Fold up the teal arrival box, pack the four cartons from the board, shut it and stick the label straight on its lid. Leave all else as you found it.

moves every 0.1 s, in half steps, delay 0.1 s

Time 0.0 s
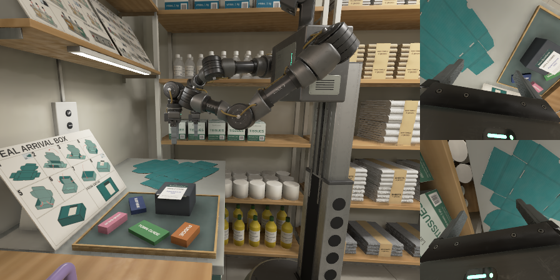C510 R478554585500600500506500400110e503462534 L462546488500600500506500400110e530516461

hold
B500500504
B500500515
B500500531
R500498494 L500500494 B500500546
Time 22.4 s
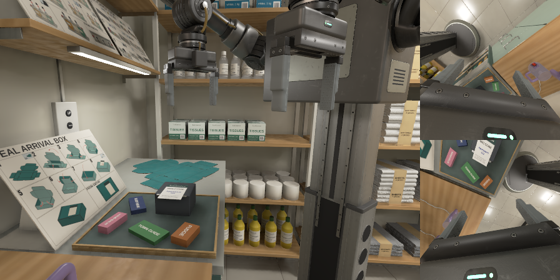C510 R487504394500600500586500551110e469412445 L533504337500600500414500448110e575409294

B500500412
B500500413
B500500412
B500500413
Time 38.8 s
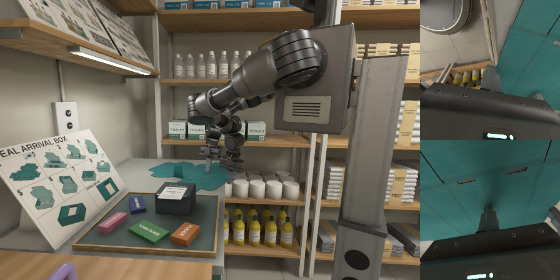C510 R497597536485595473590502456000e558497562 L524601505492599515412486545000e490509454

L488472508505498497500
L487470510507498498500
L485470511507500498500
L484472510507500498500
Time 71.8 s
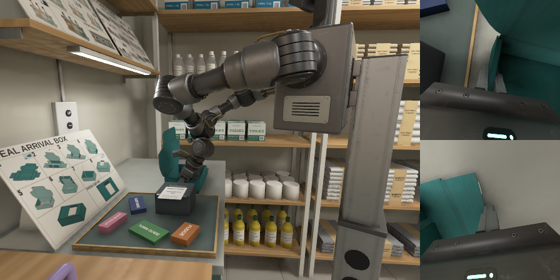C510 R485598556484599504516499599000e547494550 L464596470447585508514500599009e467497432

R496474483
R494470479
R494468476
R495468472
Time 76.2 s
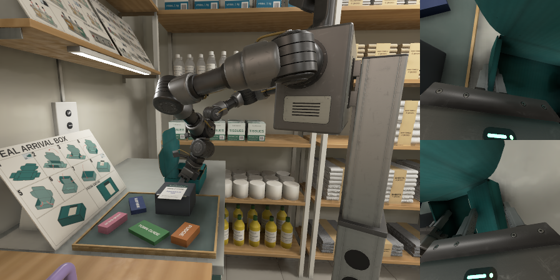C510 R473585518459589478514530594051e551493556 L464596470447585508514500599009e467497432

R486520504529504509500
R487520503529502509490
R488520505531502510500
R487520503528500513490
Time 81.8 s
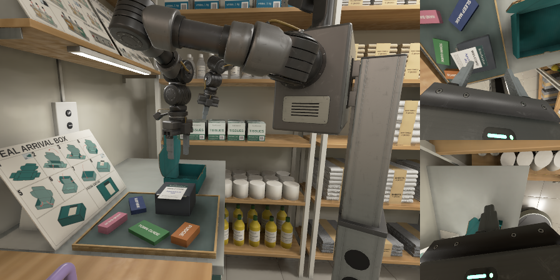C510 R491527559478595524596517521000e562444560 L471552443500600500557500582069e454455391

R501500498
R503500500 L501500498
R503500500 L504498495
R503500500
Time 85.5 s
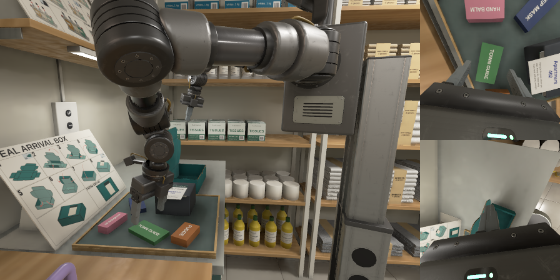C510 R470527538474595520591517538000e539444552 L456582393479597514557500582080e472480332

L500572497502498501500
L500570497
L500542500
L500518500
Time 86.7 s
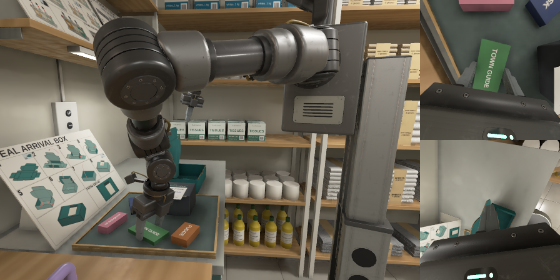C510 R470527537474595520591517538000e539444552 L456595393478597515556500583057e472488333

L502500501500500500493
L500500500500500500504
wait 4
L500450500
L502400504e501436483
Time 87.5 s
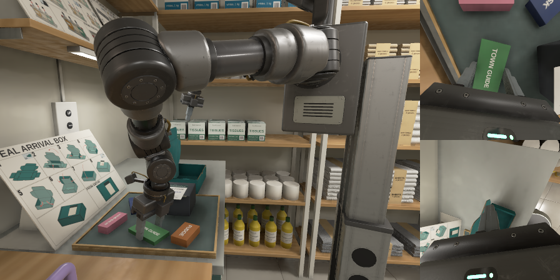C510 R470527537474595520591517538000e539444552 L456595393478597515556500583057e472488333

L512382520500498500500e496426502
L523400541498494499500
L536436572498492499500
L547474600498488499500
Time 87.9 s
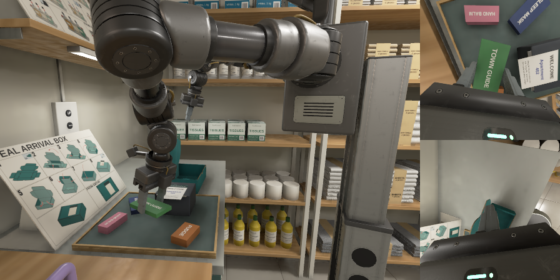C510 R470527537474594520591517538000e539444552 L458574397478596515554499584057e471476333

L551496613498486499500e451488655
L553502615498486499500
L547502615500488500500
L543504617500486500500
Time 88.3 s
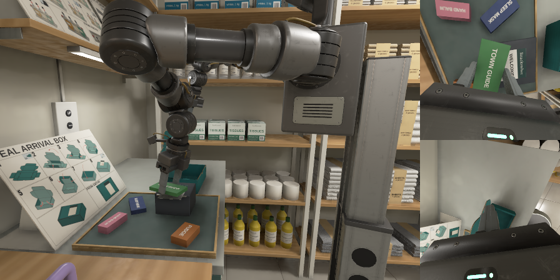C510 R470527538474595520591517538000e539444552 L468571419477597512546500589057e461473362

L529508618500486500500
L513508621500486500500
L505510622500486500500e524508624
L504510623500486500500e530508619
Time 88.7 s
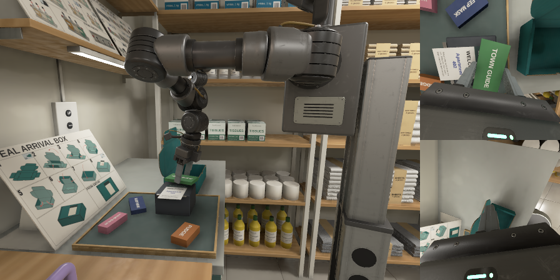C510 R470527537474594520591517538000e539444552 L474573444477597509537500593057e462475393

L505508624502486501500e534512612
L504508623502488501500e543518604
L504510623502488501500e552518603
L502508625502486501500
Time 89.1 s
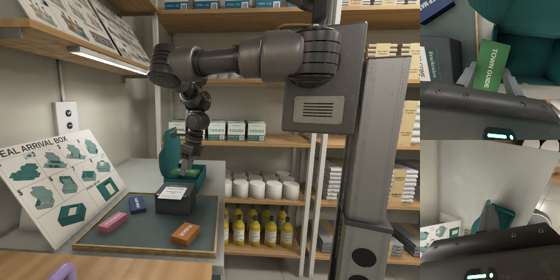C510 R470527538474595520591517538000e539444552 L475575470476597507528500596057e470478418

L502508625502486501500
L502508619502488501500
L501506598502490501500
L502504569502492501500
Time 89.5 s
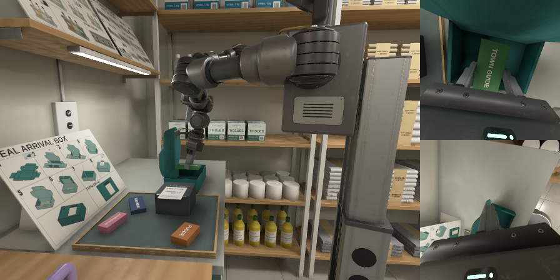C510 R470527538474595520591517538000e539444552 L475577496475597504518500598057e484482440

L499502536
hold
L497500497502500501500
hold
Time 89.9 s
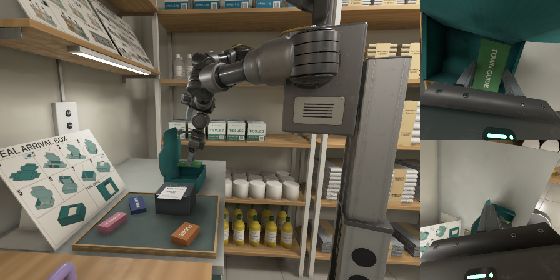C510 R470527538474595520591517538000e539444552 L476578506475597504514500599057e493485448

hold
L495536503
L491574505
L493586502500502500500e529576509
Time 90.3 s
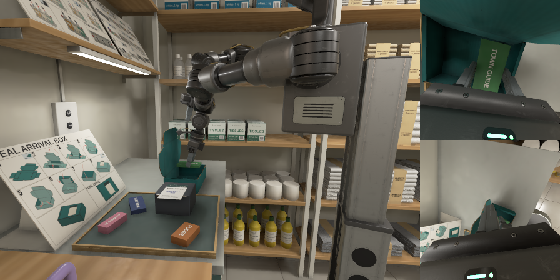C510 R470527537474595520591517538000e539444552 L475580506474597504514500599057e494487448

L497572500e526572503
L500550497e520552501
L501528498499500502510e517530501
L500510500
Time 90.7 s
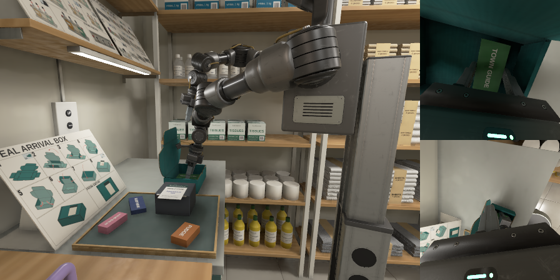C510 R470527538474595520591517538000e539444552 L474595506475597504515500599057e499501449

L500504500500500500500
hold
hold
hold
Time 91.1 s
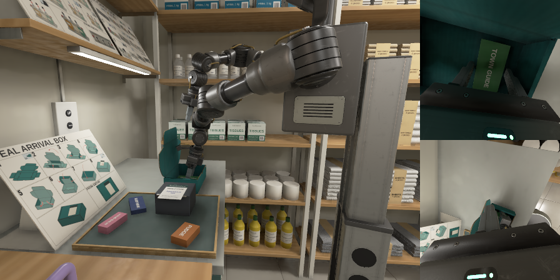C510 R470527538474595520591517538000e539444552 L474597506475597504515500599067e500503450

hold
hold
L508474499
L514450493500502500505
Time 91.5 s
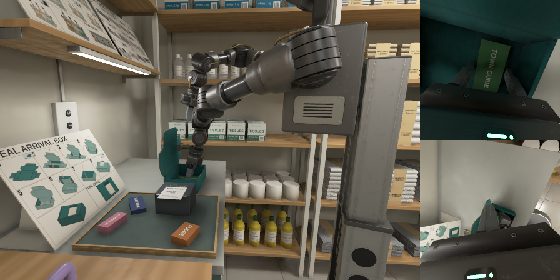C510 R470527538474595520591517538000e539444552 L474597506475597504515500599067e500503450

L509432468500508500500
L502434439497514497500
L494446411495520496500
L494464393497526495500e414448407
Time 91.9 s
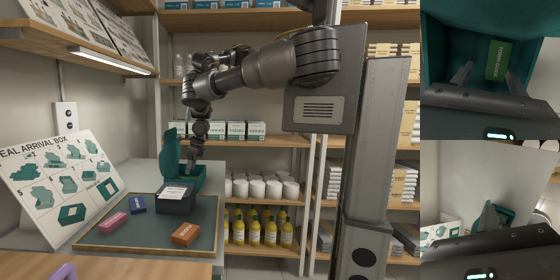C510 R470527538474595520591517538000e539444552 L476583498475597505522501598072e488493441

L494476383497528495500e422450400
L495476378494528495500
L497478380494528495500
L495476381495530493500
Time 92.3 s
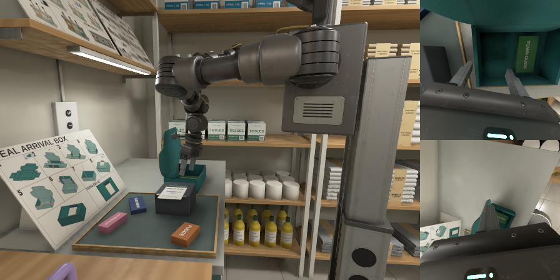C510 R470527537474595520591517538000e539444552 L474577474479597507541503591072e472484421

L495478381495530493500
L494478383497530495500
L479480388497532495500
L457484401497534495500
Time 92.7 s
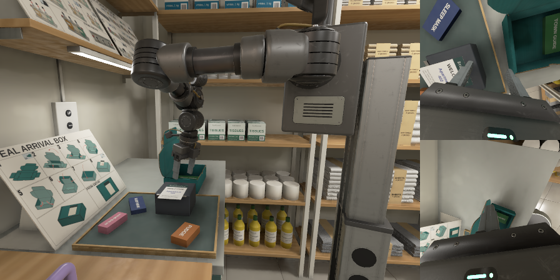C510 R470527537474595520591517538000e539444552 L473572449484598509560502580072e462479397

L426494433497536495500
L401504469498534496500
L386510493498530496500
L384512502500530497500
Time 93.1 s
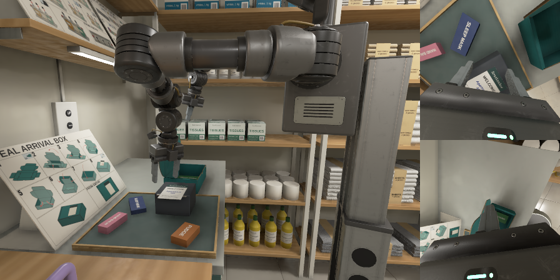C510 R470527537474594520591517538000e539444552 L456572437489599511578501563072e460477376

L389520501500530497500
L403532491500530500500
L441542480500522500500
L485544474502512501500
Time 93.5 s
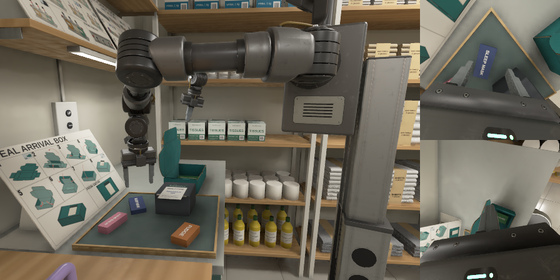C510 R470527538474595520591517538000e539444552 L434577437494599512589500545072e460479378

L504530480502506501500
hold
hold
hold
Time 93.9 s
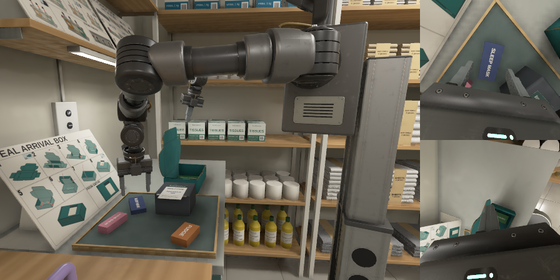C510 R470527537474594520591517538000e539444552 L434582433494599513591500541072e461483376

hold
hold
L502538501
L503572500
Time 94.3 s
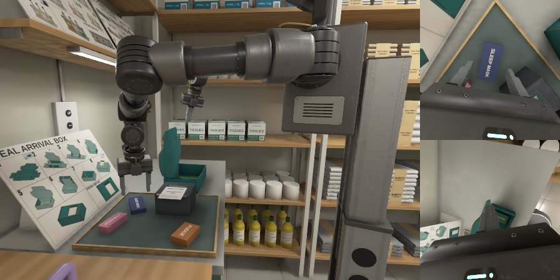C510 R470527537474595520591517538000e539444552 L434582433494599513591500542072e461483376

L503570500
L498542499
L500518500
hold
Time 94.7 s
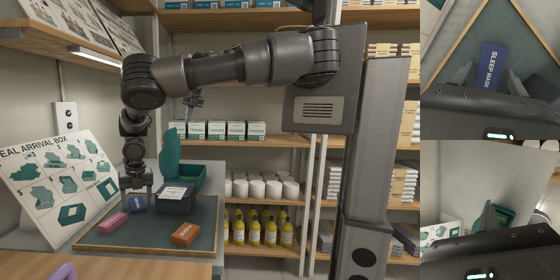C510 R470527538474595520591517538000e539444552 L434595433495599513591500542072e461491379

hold
L500500500500500500471
hold
hold
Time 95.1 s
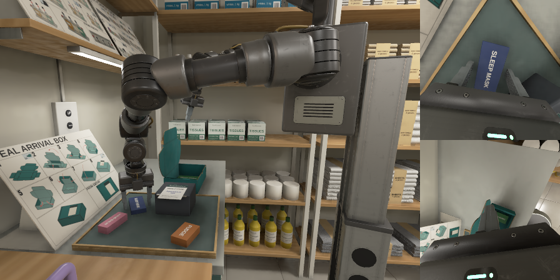C510 R470527537474595520591517538000e539444552 L435595433494599513591500542063e462492379

hold
hold
hold
L500500500500500500494
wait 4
L500446500
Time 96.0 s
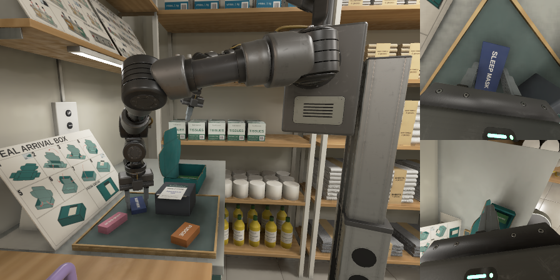C510 R470527537474595520591517538000e539444552 L434595434494599513591500541049e462492379

L504396501
L523380506500492500500e491416479
L552398512498482499500e496430486
L584434521497468500500
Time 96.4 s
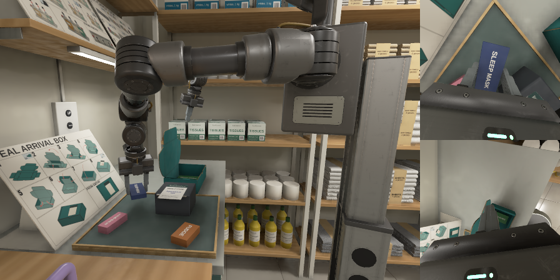C510 R470527537474595520591517538000e539444552 L436579434494599513590500543049e460481375

L609472532497458500500
L619496542498452499500
L611502557498450499500
L588502582500448500500
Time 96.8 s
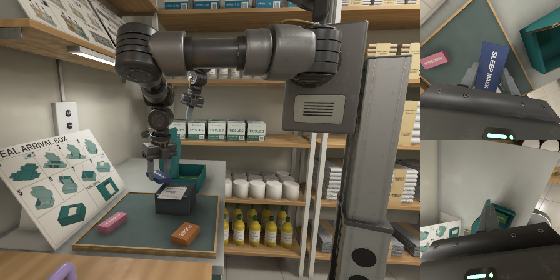C510 R470527537474595520591517538000e539444552 L456570440490599510575501566049e460477378

L560502605500450500500e520496635
L539502622502450501500e532486645
L525502626502452504500e543496641
L521504625502454504500
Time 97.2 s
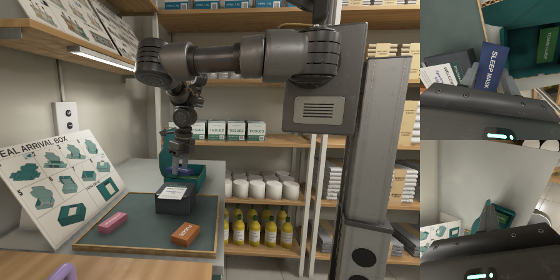C510 R470527537474595520591517538000e539444552 L470571461487599506545501589049e464477404

L522510617503456503500e560516621
L516526581503470503500e550514589
L508538543503484503500e533518554
L501530514
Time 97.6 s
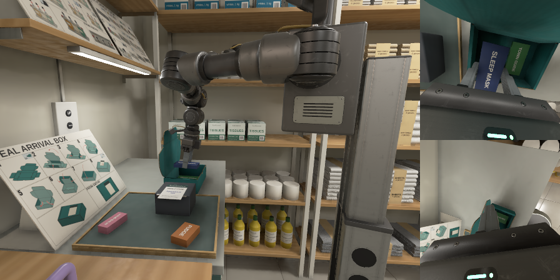C510 R470527538474595520591517538000e539444552 L474574484484599502517501598049e476479429

hold
hold
hold
L494538500
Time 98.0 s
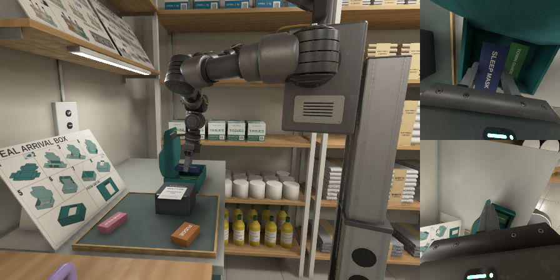C510 R470527537474595520591517538000e539444552 L475578485483599503515500599049e477481431

L487574500
L490584499
L496572499
L501550498
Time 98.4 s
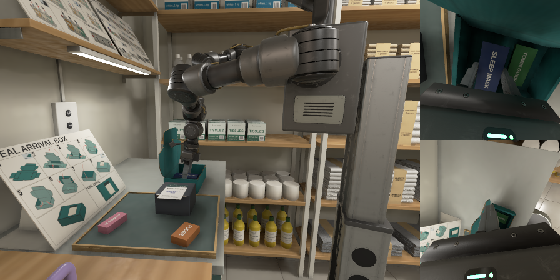C510 R470527538474595520591517538000e539444552 L473589486484599502515500599049e479490432

L501526498500500503510
L500510500
hold
hold
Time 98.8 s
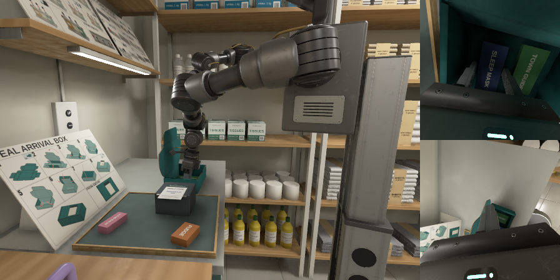C510 R470527537474595520591517538000e539444552 L473597486483598502515500599059e481495433

hold
hold
hold
L508472499
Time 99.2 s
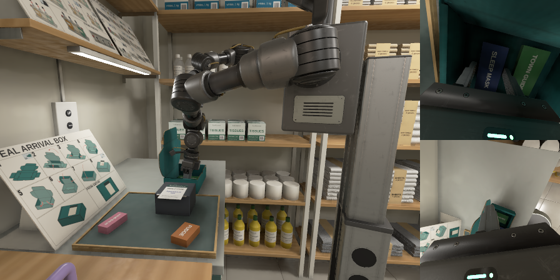C510 R470527537474595520591517538000e539444552 L473597486482598502515500599059e481495433

L513440497500500500513
L510408498
L505396488500504497500
L501412459498522496500e463422454
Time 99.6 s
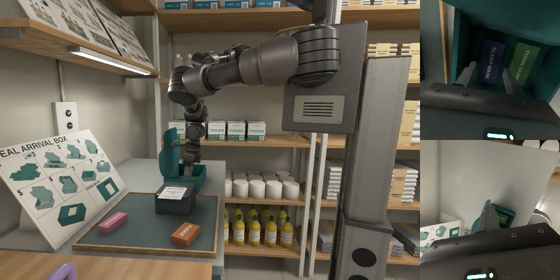C510 R470527538474595520591517538000e539444552 L474586485482598503515500599066e478488431

L497438422497542495500e449436421
L497468395498556493500e444458393
L497490382498562493500e447474380
L495498378498564493500e455478373
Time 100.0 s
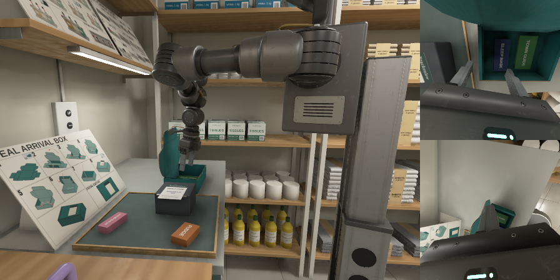C510 R470527538474595520591517538000e539444552 L474572472486599506540500592072e469475416

L498500381500564494500e465484371
L501500383501564496500e474490369
L500498382503566497500e484490367
L501502383505564497500e494492364
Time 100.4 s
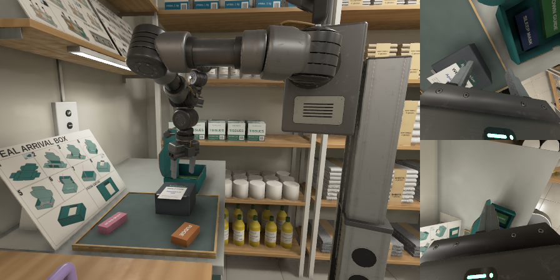C510 R470527538474595520591517538000e539444552 L474571447493599511577498564072e461472390

L508504384505564497500e504500362
L515506382506564500500e515506358
L521508385507564501500e526510360
L527508387510564501500e540520353
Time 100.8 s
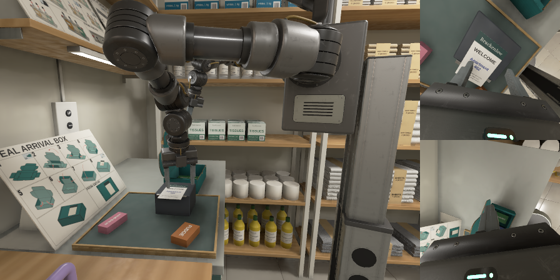C510 R470527537474595520591517538000e539444552 L475572422501599516597496522072e462471361

L527510390510562501500e550530357
L527516387510562503500
L526520394510560503500e572528377
L518532429507540504500e553536422
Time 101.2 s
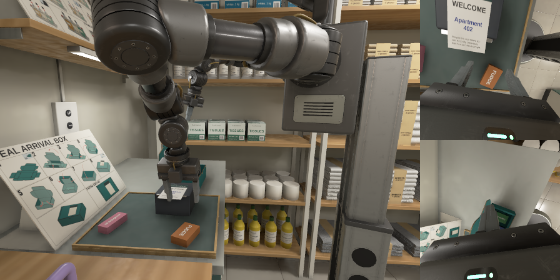C510 R470527537474595520591517538000e539444552 L481574398508597522597498476072e473476330

L508540465503520503500
L502530491
hold
hold
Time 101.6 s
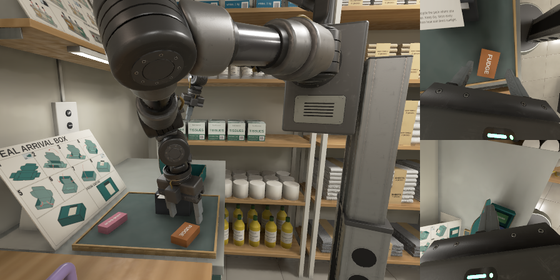C510 R470527537474594520591517538000e539444552 L483581388511597523591500458072e480482320

hold
L500536500
L497572500
L497570500
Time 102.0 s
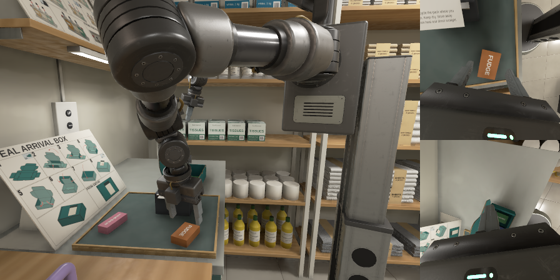C510 R470527537474594520591517538000e539444552 L483584389510597523591501458072e479483321

L497542500
L500518500
L503504500500498500500
hold
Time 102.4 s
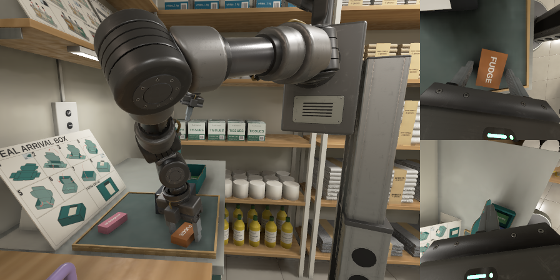C510 R470527538474595520591517538000e539444552 L483594389511597523591500458072e478489323

L503498500500500500471
L500500500
hold
hold
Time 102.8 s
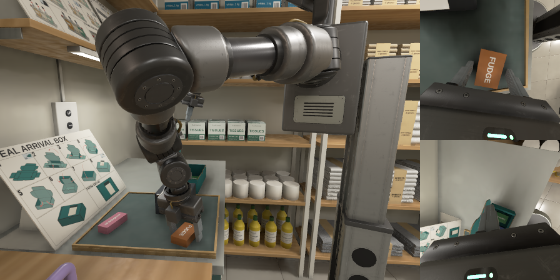C510 R470527537474595520591517538000e539444552 L483594389511597523591500458070e478489323

hold
hold
hold
hold
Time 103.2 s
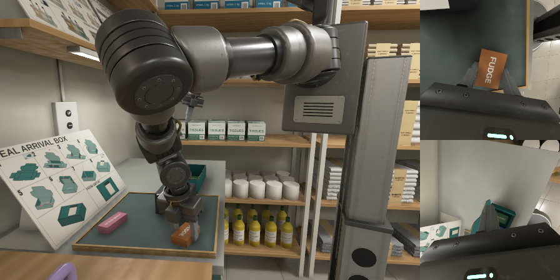C510 R470527537474595520591517538000e539444552 L483594389511597523591500458049e478489323

L499446502
L499396504500498500500e508442478
L501380524498490499500e495432496
L502398551494478498500
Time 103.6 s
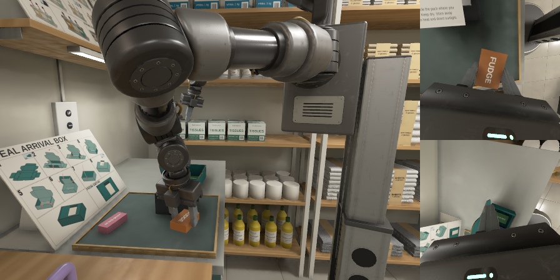C510 R470527537474595520591517538000e539444552 L483581389510597524591500460049e479484321

L496436588491462498500
L493474614490448499500
L493494630490442499500
L494500631493442499500
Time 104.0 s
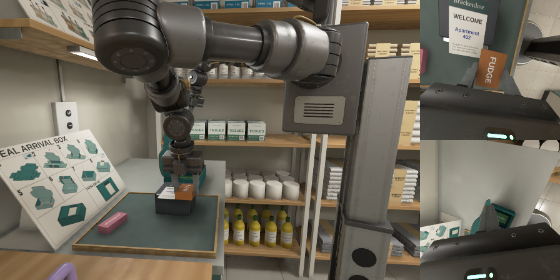C510 R470527537474594520591517538000e539444552 L482570409504598520599498489049e469476336

L494500628494442500500e462492664
Re500498500 L495498627495440503500e478490667
L497498628496440505500e493492664
L495502627499442504500
